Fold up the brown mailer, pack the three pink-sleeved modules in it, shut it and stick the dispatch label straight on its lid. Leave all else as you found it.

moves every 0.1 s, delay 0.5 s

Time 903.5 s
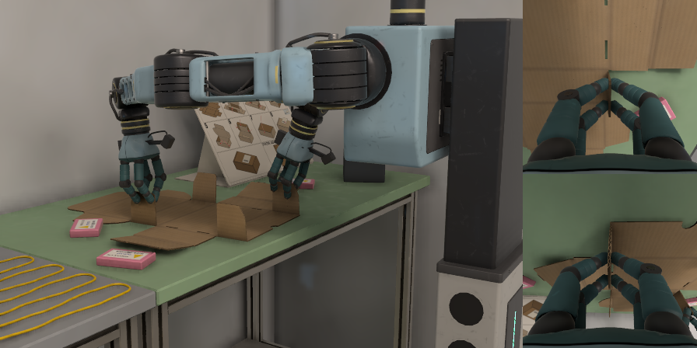C512 R509594643471594517451501413000t519494630i519506631m481506630r481493630e574530692 L437592619511599492451499413000t519506630i519493630m481493631r481505630e465527555

R490497504491501484500 L510497490513501513500
R490497505491501483500 L511498489515502514500
R489497505490501483500 L511499488516502513500
R489498506490500483500 L511500488516503513500
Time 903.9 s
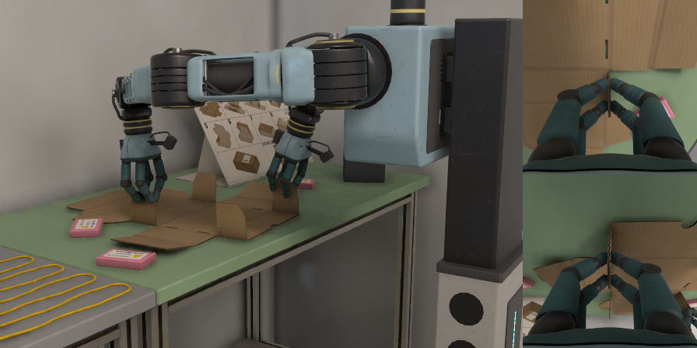C512 R509593644476596514451501413000t519494630i519506631m481506630r481493630e572529692 L437592619506600496451499413000t519505630i519493630m481493631r481505630e462526549

R489499506490501483500 L511501488516503514500
R489500506490501483500 L511502489515503514500t500477486r500467475
R489500505490501483500 L512503489514503514500
R489501505490501483500 L512504490513503515500
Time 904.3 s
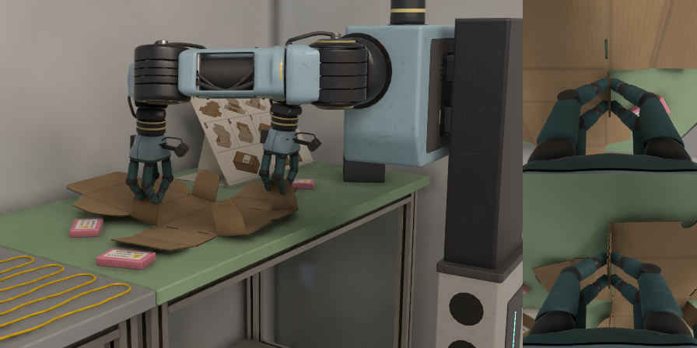C512 R506593645495600504451501413000t519494631i519506630m481506630r481493630e567529690 L440591616489599511450504414000t519505630i519493630m481493631r481506630e459523533

R489502506491501482500 L512505491511503516500
R490503506491501483500 L513505492510502517500
R490504505492501484500 L513506493510501517500e502510489
R491504504492501485500e472506478 L512507493510501517500
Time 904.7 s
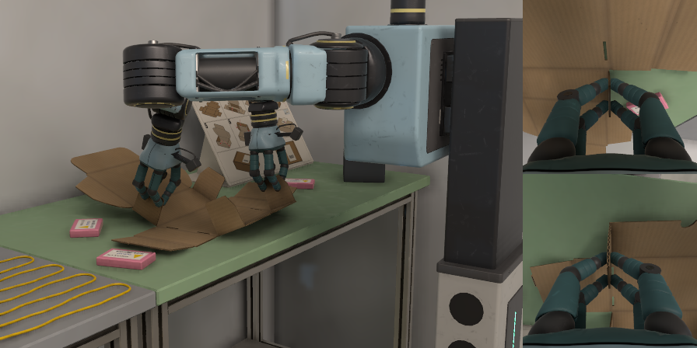C512 R502592648519598490452501412000t519493631i519506630m481506630r481494630e560530687 L443591612471590532445512417000t519505630i519493630m481493631r481506630e459524520

R492504504493501487500t500525485i500466475r500533475 L511507494509501516500
R495503503495501490500 L509506496506500513500
hold
L503503499501500503500
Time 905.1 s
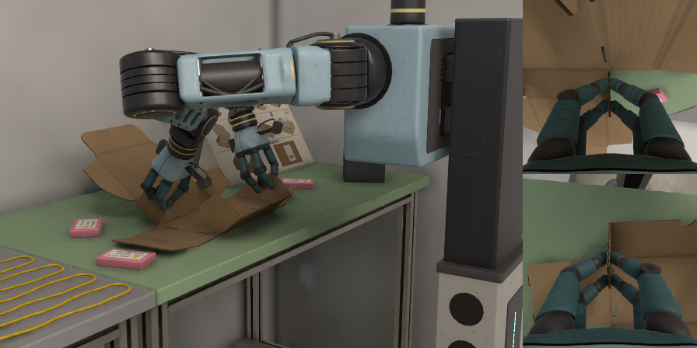C512 R499593649537591481452501412000t519493631i519506630m481506630r481494630e550533681 L446592610457580543442511420000t519505630i519493630m481494631r481506630e460527513

R500501500
hold
hold
Lt500478487r500467474
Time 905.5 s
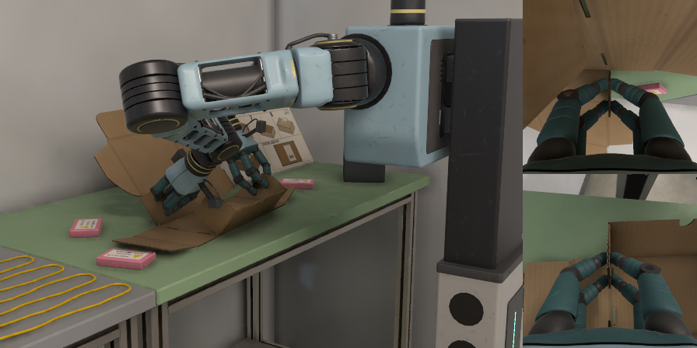C512 R496594650550582473452500413000t519493631i519505630m481506630r481494630e544535675 L450593608444565550440509421000t519505630i519493630m481494631r481506630e460531512

Rt500524487m500500498r500498498
Rm500506499r500494499
Rm500506499r500494499
Rm500506499r500494499
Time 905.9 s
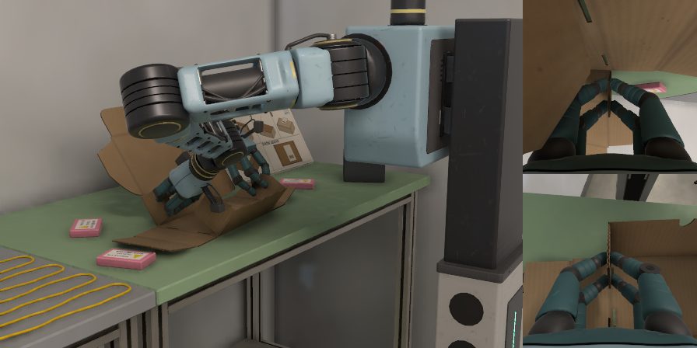C512 R496594651550582473452500412000t519493631i519505630m481506630r481494630e543535674 L450594608443565551440509421000t519505630i519493630m481494631r481506630e460531512

R501500500500500500500m500509500r500492500
Rm500511501r500490501
Rm500512502r500489501
hold
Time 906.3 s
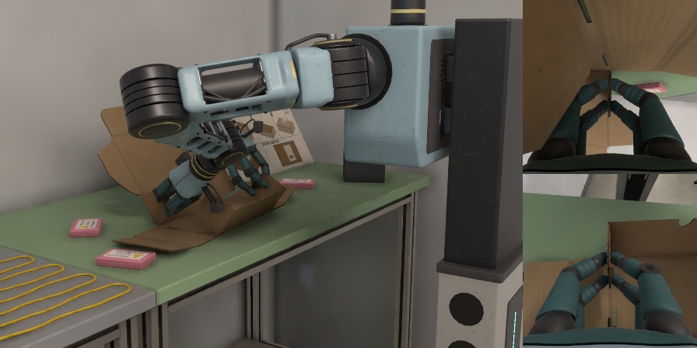C512 R496594650550582473451501413000t519494631i519506631m481510630r481490629e543535674 L450594608443565551439509421000t519505630i519493630m481494631r481506630e460531512

hold
hold
Lt500494497i500519489
Lt500514501i500493499
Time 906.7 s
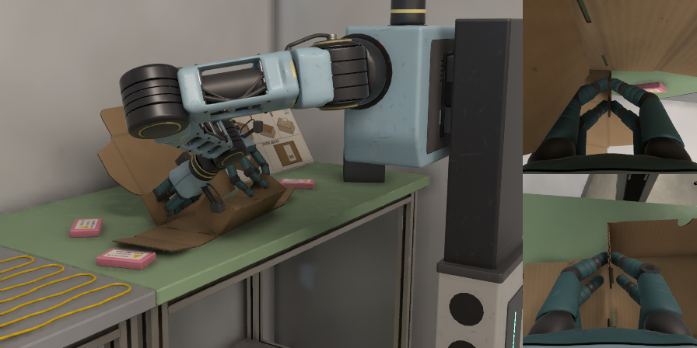C512 R496594650551582472452500412000t519494631i519506631m481521630r481480629e543535674 L450594608443565551439509421000t519505630i519493630m481494631r481506630e460531512

Lt500512500i500494499
Lt500511499i500494499
Lt500516500i500493499
Lt500518501i500490501m500535473
Li500489501
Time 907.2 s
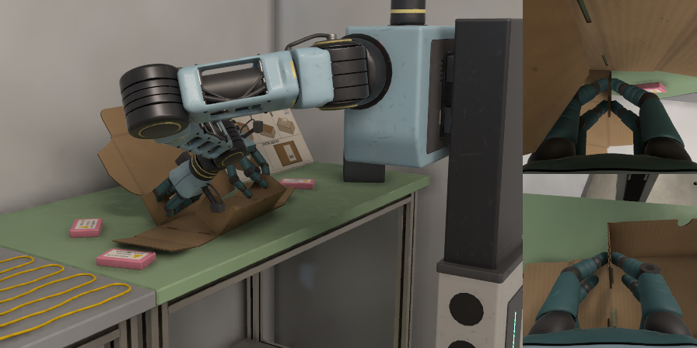C512 R496594650551582472452500413000t519494631i519506631m481525631r481475630e543535674 L450594608443565551439509421000t519507630i519492630m481494631r481506630e460531512

Li500488502
hold
hold
hold
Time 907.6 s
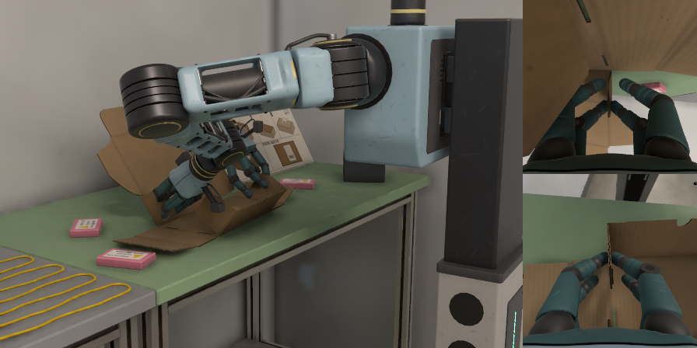C512 R496594650551582472452500413000t519494631i519506631m481526631r481475630e543535674 L450594608443565551439509421032t519530631i519482630m481494631r481506630e460531512

R498501501503500504500 L503502498493500495500
R496501503506500509500 L506502496487500490500
R494501504508500513500 L509502496483499485500
R494501505508500514500 L510502497482498484500
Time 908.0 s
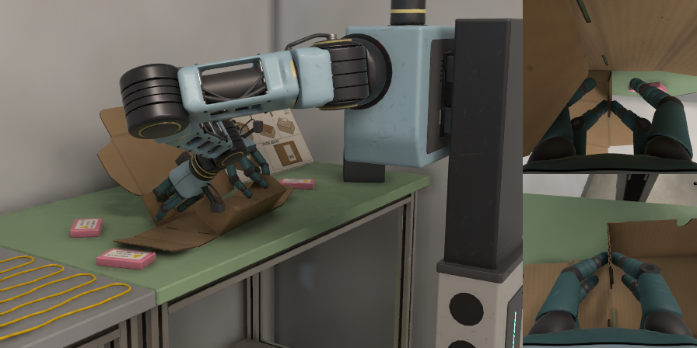C512 R496594650551582472452500412000t519494631i519506631m481526631r481475630e543535674 L450594608443565551439509421045t519534631i519473631m481494631r481506630e460531512

R493502505508500515500 L510502498482497483500
R492503506509501516500 L510503499482496482500
R492504505509501516500 L509503499482496481500
R493506505509500516500 L509504500482495480500
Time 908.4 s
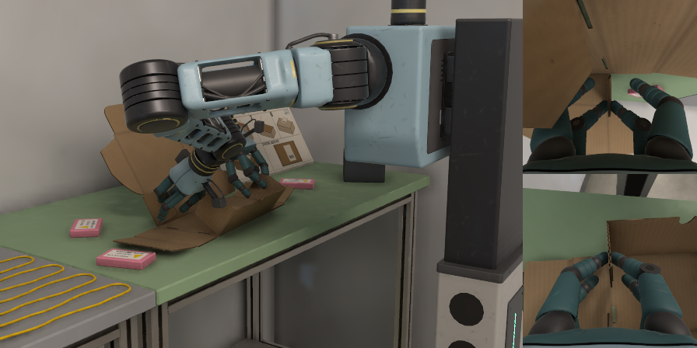C512 R494594651542588478452501412000t519494631i519506631m481526631r481475630e545533676 L452594607451577542441506420046t519534631i519472631m481494631r481506630e460528514

R493507504509500516500 L508504500483495479500
R494508504509500516500e514494510 L508504501485495479500
R495509503510500516500e513495509 L506505501486496479500
R497509503509500515500 L505505501487497480500
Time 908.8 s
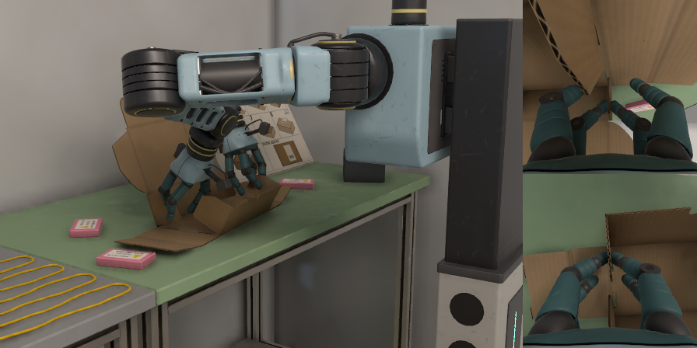C512 R492594653528595485451501413000t519494631i519506631m481526631r481475630e550531680 L456594606465590525444502417046t519534631i519472631m481494631r481506630e459525520

R499507502506500511500 L503504501491498486500
R500506501 L502503501
L501503500498500497500
hold
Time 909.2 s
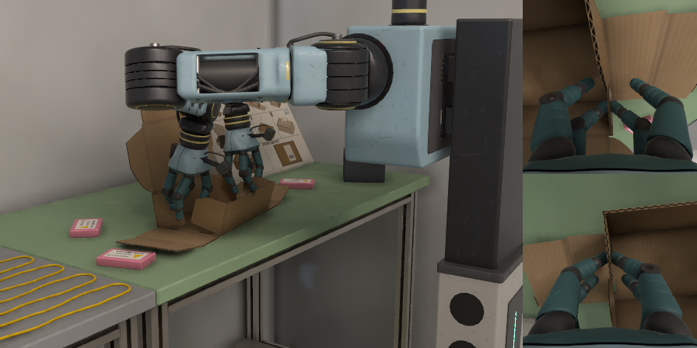C512 R489595655510599495452501412000t519494631i519506631m481526631r481475630e554529683 L459595606487599507450500414046t519534631i519472631m481494631r481506630e458524528

hold
R502504500501500501500 L501502500
R502505500501499501500 L501502500499499499500
R500506499501495501500 L500502498499495499500
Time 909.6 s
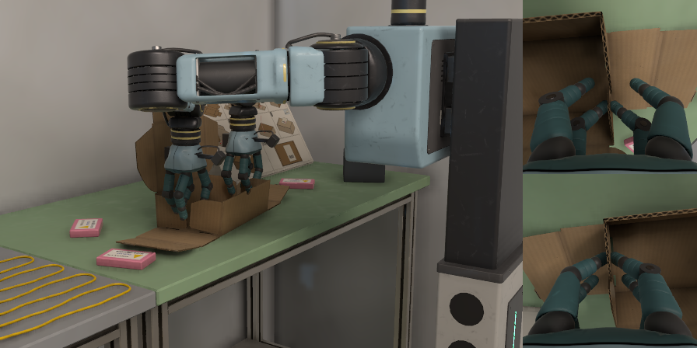C512 R488596655502600500452501413000t518494631i519506631m481526631r481475630e556529685 L460595606498600500451499413046t519534631i519472631m481494631r481506630e459525531

R499507498501491501500 L499502497499491499500
R499506498501492501500 L499502497499492499500
hold
hold
hold
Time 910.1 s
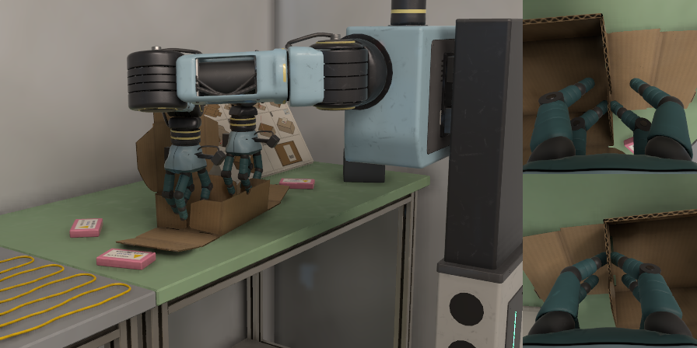C512 R487596655501600500453501412000t518494631i519506631m481526631r481475630e556529685 L460595606499600500453499412046t519534631i519472631m481494631r481506630e459525531

Lt500491500i500509500
Lt500486502i500511499
Lt500481498i500515496
Lt500480497i500514496
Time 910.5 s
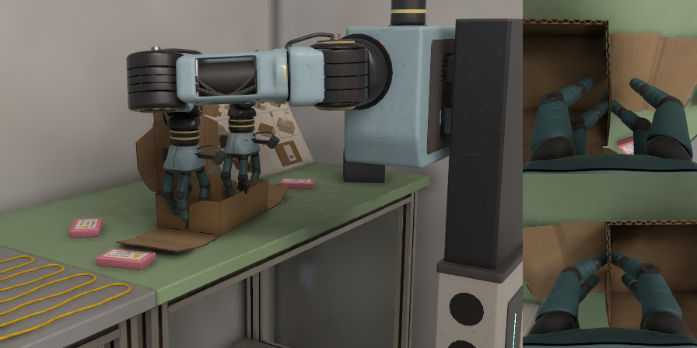C512 R487596655501600501459501409000t519494631i519506631m481526631r481475630e556529684 L459595605499600500459499409046t519534631i519472631m481494631r481506630e459525530

Lt500480494i500514495
Lt500482495i500514494
Lt500486495i500513493
Lt500483493i500513493
hold
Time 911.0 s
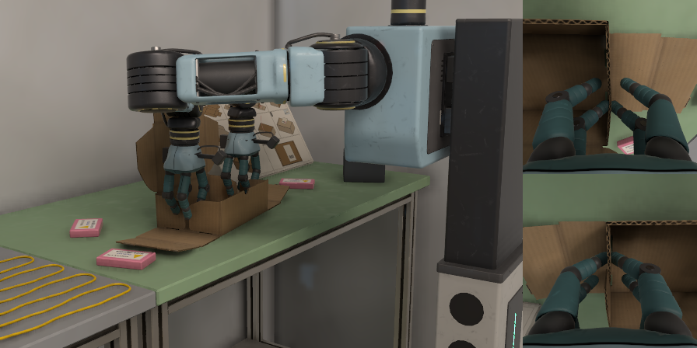C512 R487596655501600501459501409000t519494631i519506631m481526631r481475630e556529684 L459595605499600500459499409008t519512630i519488628m481494631r481506630e459525530

hold
Lt500490494
R502504500 Li500516492
hold
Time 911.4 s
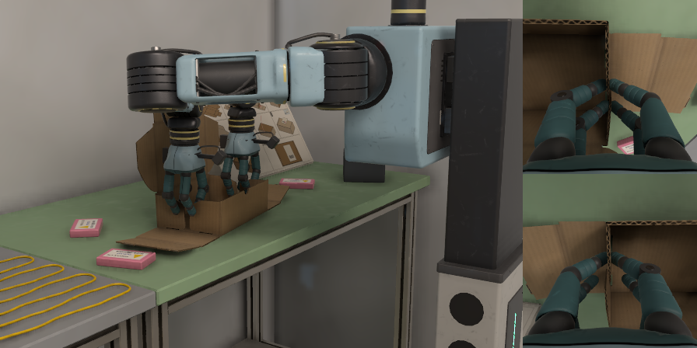C512 R487596655501600501459501409000t519494631i519506631m481526631r481475630e556529684 L459595605499600500459499409000t519503628i519489628m481494631r481506630e459525530

Rt500518491i500473483m500503501r500498501
Rt500506497i500490495m500501500r500499500 L500503499
R502503500t500498500i500502500 L500505499e500498502
Rt500496500i500504500m500502500r500497500 L500506499e500498502
Rt500495500i500505500m500505500r500495500 L500507499e501501504
R501499500t500476500i500524500m500515500r500483501
R500496500t500472500i500532499m500525499r500473501
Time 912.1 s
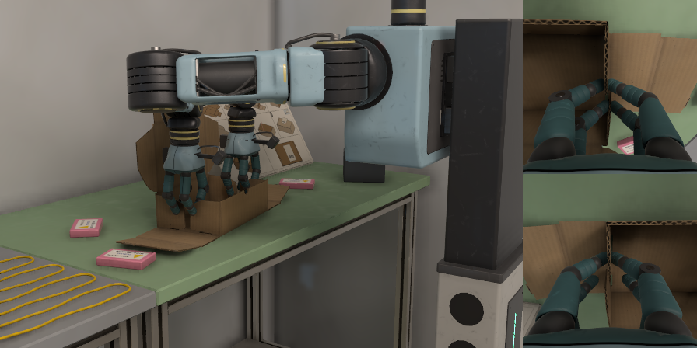C512 R487596655501600501459501409000t519494631i519506631m481527632r481475630e556529684 L459595605499600500459499409000t518502628i519488628m481494631r481506630e459525530

R497484501t500474500i500527500m500518500r500479501
R495470506499500501500m500508499r500491500
R499464521495500502500m500497500r500502500
R506468537489500504500m500493500r500507500
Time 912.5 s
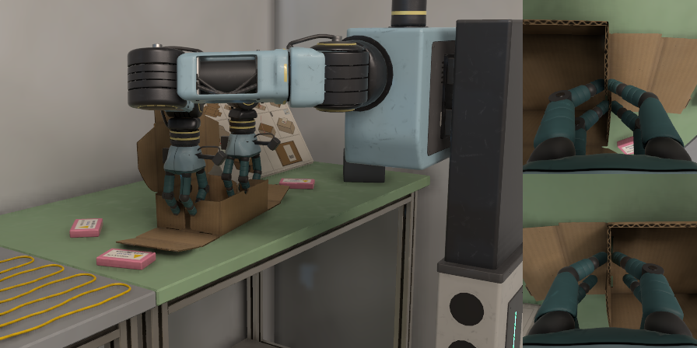C512 R487597655501600501459501409006t519489631i519511631m481529632r481471630e556529685 L459596605499600500459499409000t518502628i519489627m481494631r481506630e459525530

R516480554484500506500m500494500r500508500
R523493563481500508500
R524509561482500509500
R521522551483500508500
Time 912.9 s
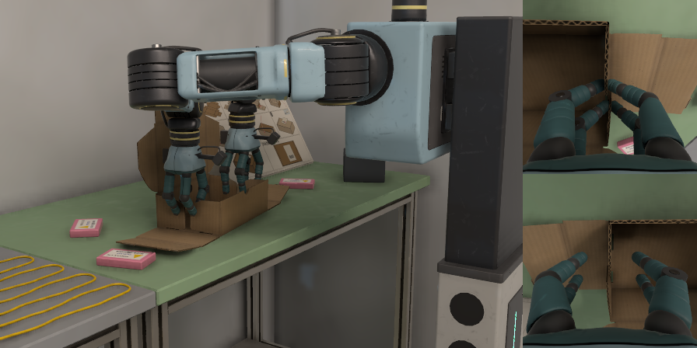C512 R486590656500600500459500409063t519460631i519540631m481548631r481450631e557526686 L459596605499600500459500409000t518502628i519489627m481494631r481506630e459525530

R514532535487500506500
R508536520490500505500
R504532508493500504500
R502525503495500503500
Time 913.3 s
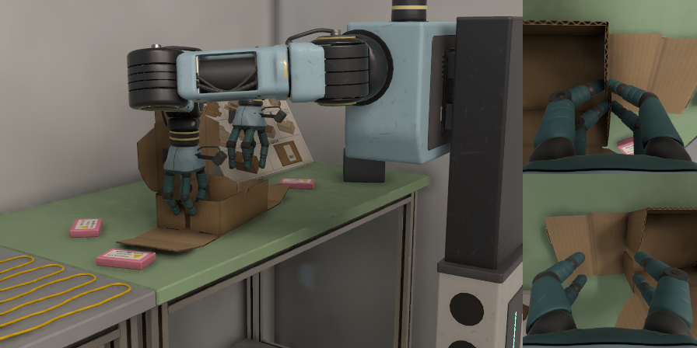C512 R491584674492598481460480411066t519459631i519541631m481542631r481458631e574527692 L459596605499600500459500409000t518502628i519489627m481494631r481506630e459525530

R500515500494500503500
R499506498492500504500
R499499498488501506500
R499497498485501507500
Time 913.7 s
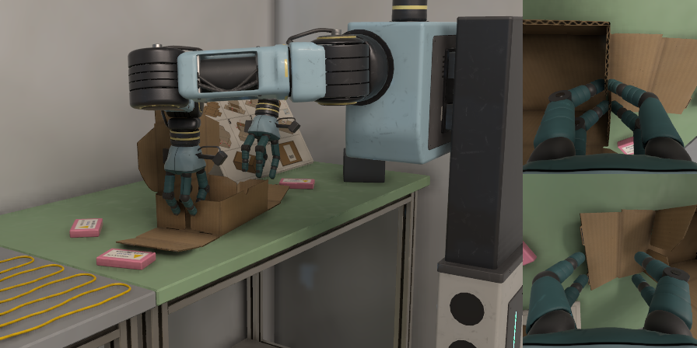C512 R496596686485592464463461416066t519459631i519541631m481541631r481459631e579534692 L459596605499600500459500409000t518502628i519489627m481494631r481506630e459525530

R499495497483500508500
R498495496482500508500
R497493494483500507500
R496491493486500506500e498506499
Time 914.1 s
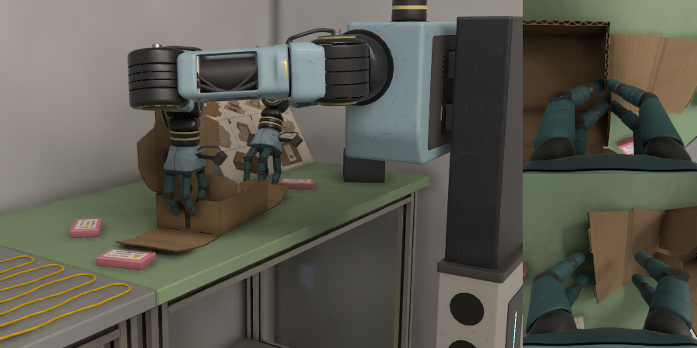C512 R496600686481588457465453419066t519459631i519541631m481541631r481459631e580537692 L459596605499600500459500409000t518502628i519489627m481494631r481506630e459525530

R496486491e502499501
R496481490498500501500e502492504
R495475488501500500500e504491503
R494472486e502490503
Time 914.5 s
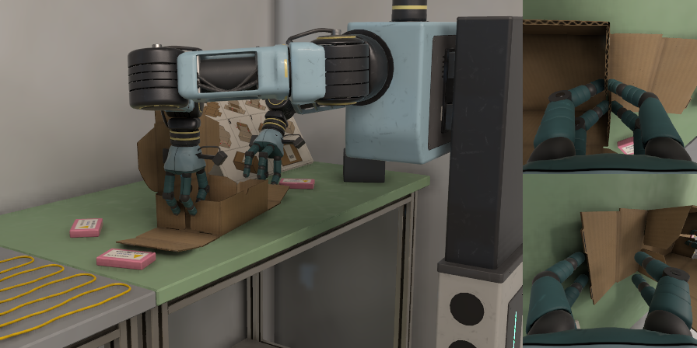C512 R496598685474576440470435431066t519459631i519541631m481541631r481459631e580540691 L459596605499600500459500409000t518502628i519489627m481494631r481506630e459525530

R493469484
R492470482
R491472480
R491474478
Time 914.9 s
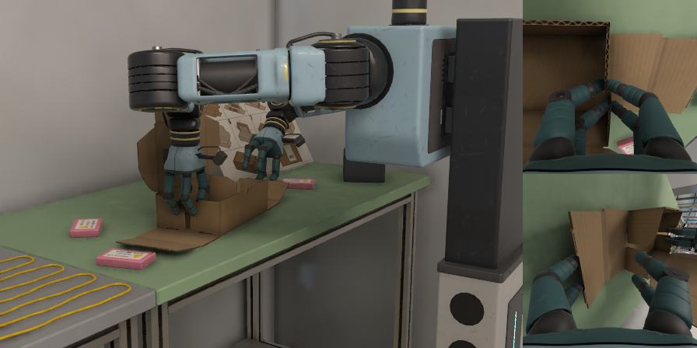C512 R494592682471569434472428437066t519459631i519541631m481541631r481459631e581539692 L459596605499600500459499409000t518502628i519489627m481494631r481506630e459526530

R490476476t500503500i500496500m500496500r500504500
R489478474t500506499i500490499m500490499r500510499
R488481473i500491499m500491499
R487483472t500507499i500491499m500491499r500510499
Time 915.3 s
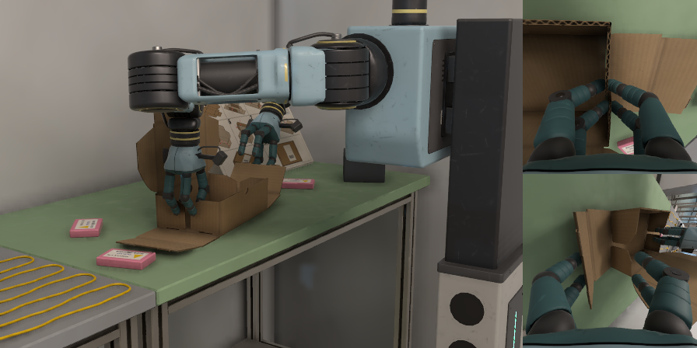C512 R492581676471570435472428436066t519458631i519541631m481541631r481458631e581535692 L459596605499600500459499409000t518502628i519489627m481494631r481506630e459526530

R487487471t500506500i500493500m500493500r500509500e488495499
R486489470t500505500m500496500r500506500
R486492469t500504500m500497500r500505500
R487494470t500499500i500503500m500503500r500499500
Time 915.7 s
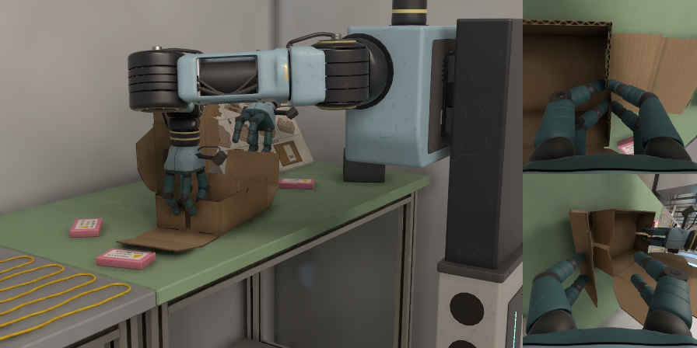C512 R489574669471570435472428436058t519462631i519536631m481536631r481462631e580534693 L459596605499600500459499409000t518502628i519489627m481494631r481506630e459526530

R491497479t500492500i500510500m500509500r500493500
R495498489t500496500i500508500m500507500r500495500
Rt500492500i500510500m500510500r500490500
Rr500490500
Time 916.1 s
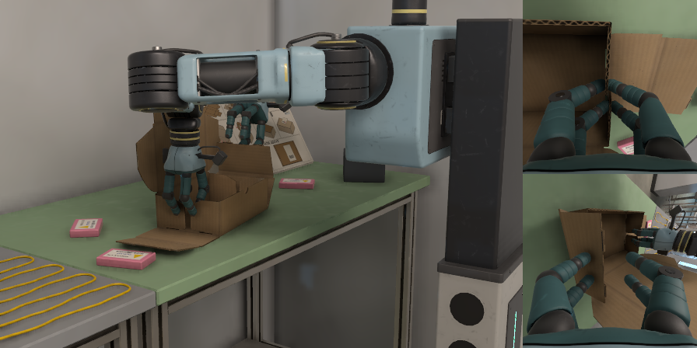C512 R484569658471570434472428436043t519469630i519528631m481529631r481469631e576532692 L459596605499600500459499409000t518502628i519489627m481494631r481506630e459526530

Rr500490500
Ri500503500
hold
R499501498t500500501r500501500
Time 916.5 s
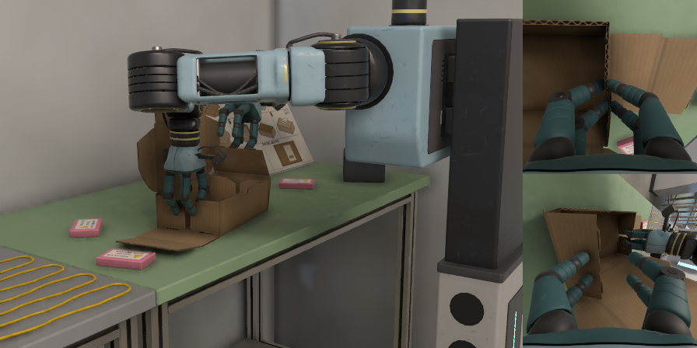C512 R481568653471570434472428436055t519464631i519535631m481535631r481465631e574532692 L459596605499600500459499409000t518502628i519489627m481494631r481506630e459526530

Rr500503500
Rr500504500
hold
Rt500499500
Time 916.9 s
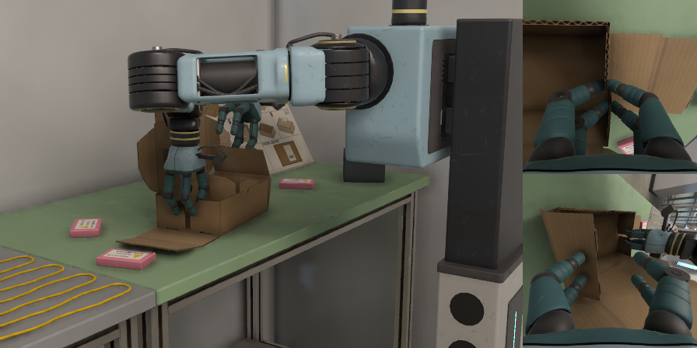C512 R481568653471570434472428436065t519459630i519541631m481541631r481455631e574532692 L459596605499600500459499409000t518502628i519489627m481494631r481506630e459526530

hold
hold
R506502515t500511500i500488500m500488500r500512500
R514505531r500513500
R521507547501500499500t500512499i500488500m500488500r500512500
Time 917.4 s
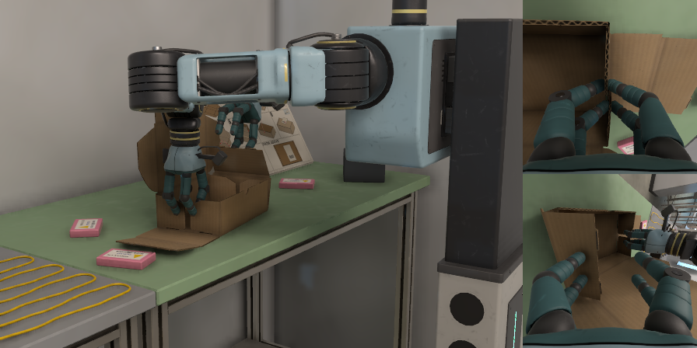C512 R481568653471570434472428436065t519459631i519541631m481541631r481458631e574532691 L459596605499600500459499409000t518502628i519489627m481494631r481506630e459526530

R524507554t500512499i500488500m500489500r500512500e517498503
R525508557t500504499i500493499m500493499r500507499e513495503
R525508557501500499500t500506499i500491498m500491498r500509498
R525510556t500507499i500490498m500490498r500510498
R524513553502500499500i500490498m500490498r500510498
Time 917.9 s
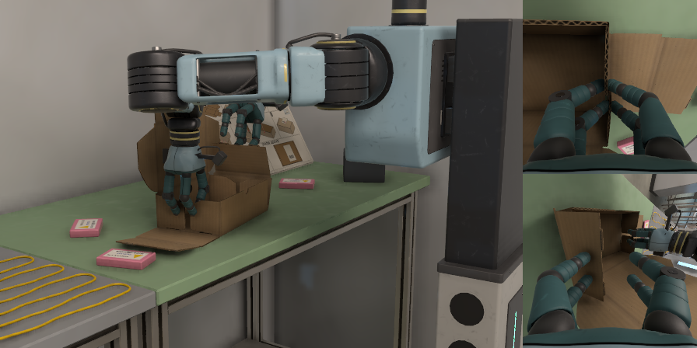C512 R485570661471570434472428436045t519469631i519531631m481530631r481469631e577533692 L459596605499600500459499409000t518502628i519489627m481494631r481506630e459526530

R518526539t500500501i500501501m500502501r500499501
R510539521i500505502m500505502r500496502
R501546501501500500500
R494542486501500501500
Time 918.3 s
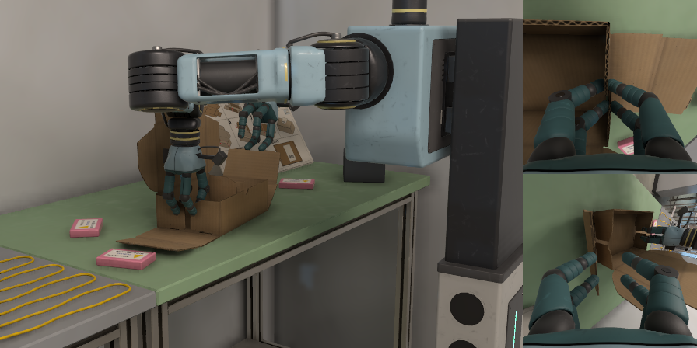C512 R494572682471570435472429436027t519478630i519521630m481521629r481479630e582532693 L459596605499600500459499409000t518502628i519489627m481494631r481506630e459525530

R487528472502500503500e500509498
R482512461503500504500e502502500
R481496457504500506500
R481485458504501507500
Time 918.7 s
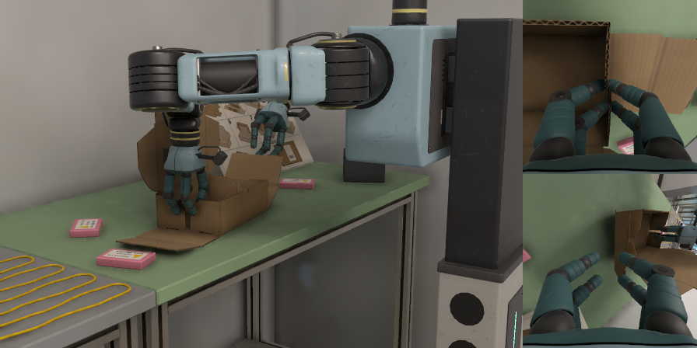C512 R498584692472571435471429435026t519478631i519521631m481521631r481479631e581536692 L459596605499600500459499409000t518502628i519489627m481494631r481506630e459525530

R483482460503501508500
R484483461503500507500
R485488462502500507500
R487493463504500506500
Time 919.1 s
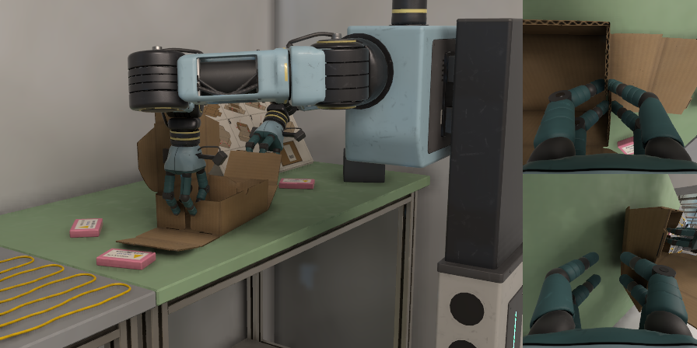C512 R493591681469571437475430433028t519478631i519522631m481522631r481478631e582538692 L459596605499600500459499409000t518502628i519489627m481494631r481506630e459526530

R489499467509501504500
R491503471517503502500
R492507477527506499500
R492510482535509497500i500505501e479481500
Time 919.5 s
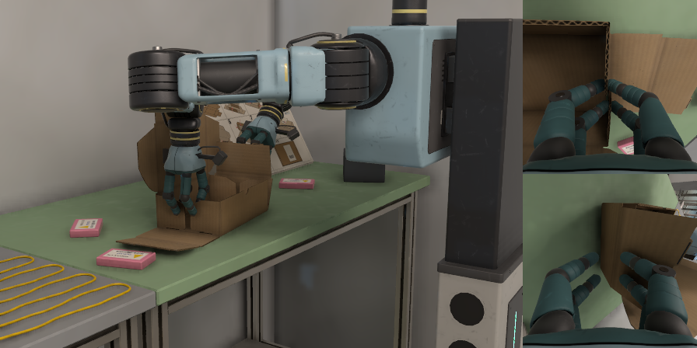C512 R487585667462571440480431430027t519478631i519521631m481522631r481478631e583537692 L459596605499600500459499409000t518502628i519489627m481494631r481506630e459526530

R490513488540512497500i500505502
R489515494541514499500i500503502
R489517499538515508500
R489518501534513517500
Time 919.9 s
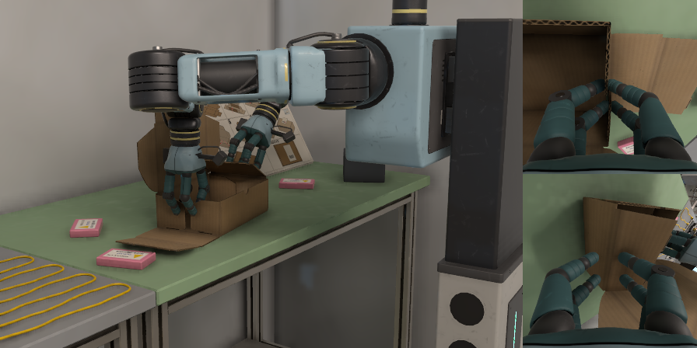C512 R484586658459579455480444420025t519478631i519519630m481522631r481478631e582535693 L460596605499600500459499409000t518502628i519489627m481494631r481506630e459526530

R490517502528509524500i500497500
R491514502521506525500i500496499
R495509501513503518500i500495499
Ri500495499
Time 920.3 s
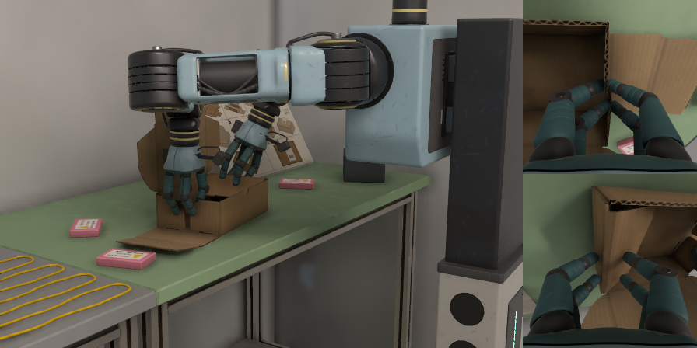C512 R481591655456590502467485407032t519478631i519526632m481522631r481478631e571531691 L459596605499600500459500409000t518502628i519489627m481494631r481506630e459525530

R499502501t500501500i500495499r500502500
Ri500495499
Ri500494499
hold
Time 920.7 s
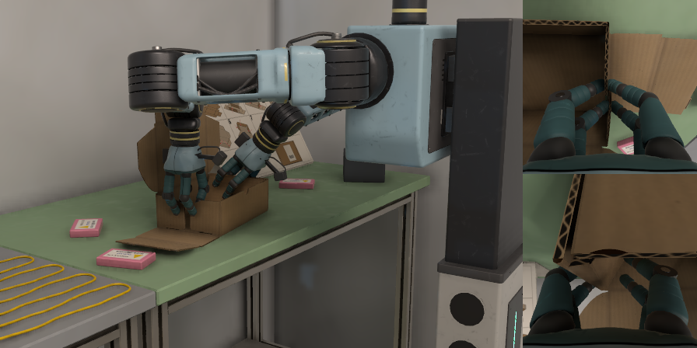C512 R477595656435571528460500408032t519477631i519525632m481522631r481477631e569538689 L459596605499600500459499409000t518502628i519489627m481494631r481506630e459525530

Rt500501500i500494499r500503499
hold
Rt500501500
R500501501i500498499m500495500r500501500
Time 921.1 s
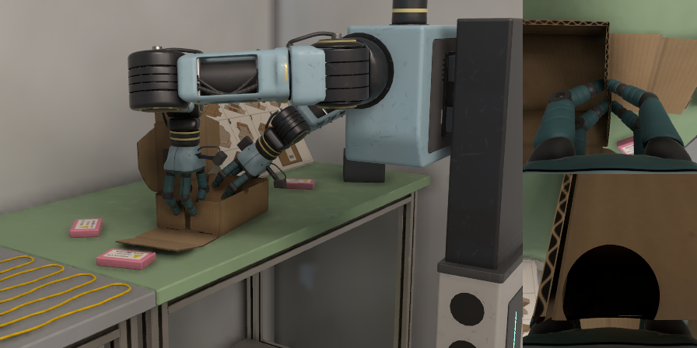C512 R477596656434569530460501408030t519477631i519524632m481522631r481477631e569538689 L459596605499600500459500409000t518502628i519489627m481494631r481506630e459525530

R500502502i500499500
R501503503m500495500
R501504503i500499500m500495500
R501504503t500499500m500495500
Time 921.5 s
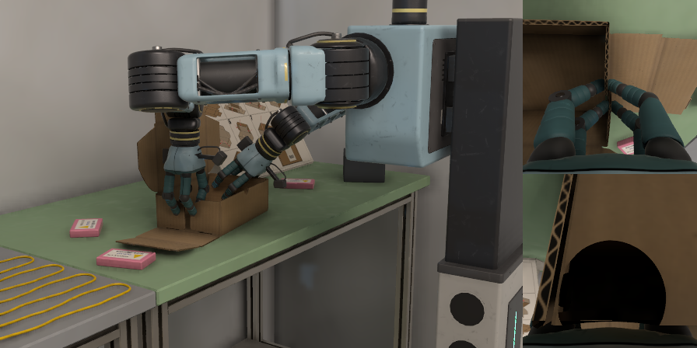C512 R477596657434569530460501408028t519478631i519523631m481522631r481478631e569538689 L459596605499600500459500409000t518502628i519489627m481494631r481506630e459525530

R501504503m500495500
R501504502m500495500
R501504502t500501500m500499500r500501500
Rt500510497i500484495m500486494r500515495
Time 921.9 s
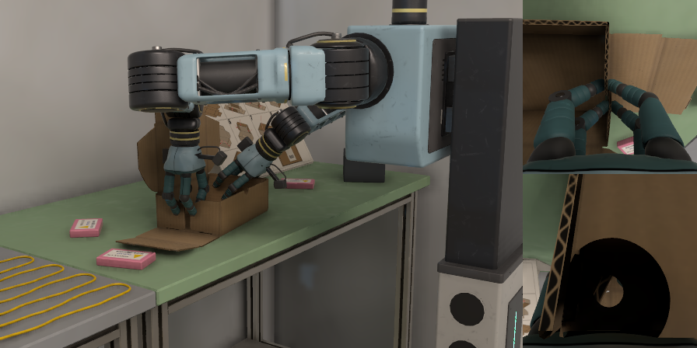C512 R477597657434569530460501408029t519478631i519524632m481516631r481478631e570539689 L459596605499600500459500409000t518502628i519489627m481494631r481506630e459525530

Rt500520492i500470487m500473485r500529487
Rt500525488i500460478m500464475r500536479
Rt500520490m500466476
R501501501t500519491i500464480m500467477
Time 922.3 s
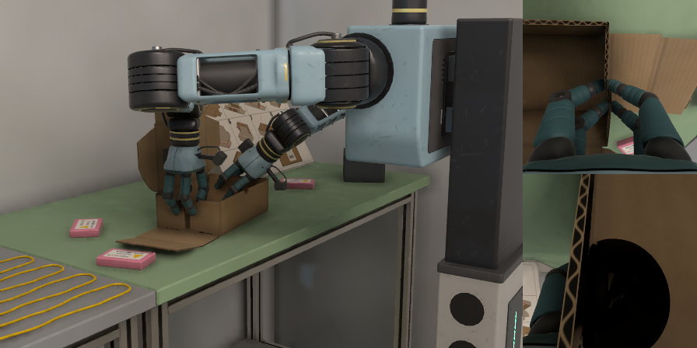C512 R478598658433568530460501408030t519478631i519524632m481514632r481479631e570539689 L459596605499600500459500409000t518502628i519489627m481494631r481506630e459525530

R501500499500500500500i500476487m500470480r500530482
Ri500484491
R500500499
R500501499t500510495i500489494m500477486r500522488 Lt500493496i500509496m500525484r500477485
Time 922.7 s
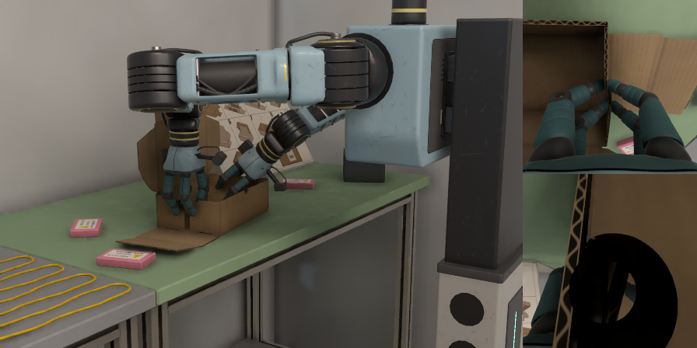C512 R477598658433568530460501408008t519487628i519512628m481508628r481487629e570539689 L459596605499600500459500409000t518502628i519489627m481494631r481506630e459525530

R500503499t500507497i500494497m500481490r500517491 Lm500523486r500478487
R500505499t500503499i500499500m500487494r500511495
R500506499i500499500 Lt500494497i500510496
R500508499t500502500i500501501m500488495r500510496
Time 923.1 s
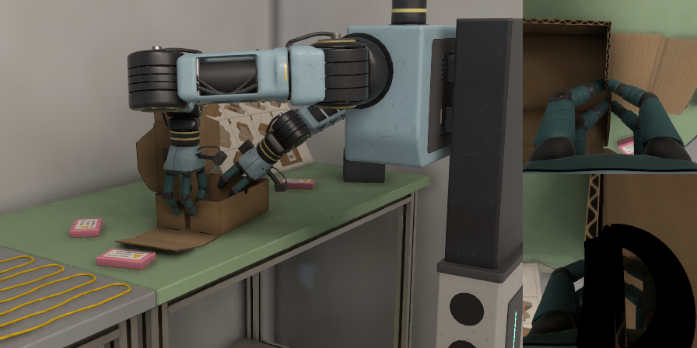C512 R478598658434569530460501409003t519489627i519508627m481508628r481489628e570539689 L459596605499600500459499409000t518502628i519489627m481494631r481506630e459525530

R500509499t500502500i500502501m500490496r500509497 Li500506498m500520489r500481490
R500509499t500501500i500503501m500491496r500508497
Rt500501500i500497498r500507498
R499508500r500506498
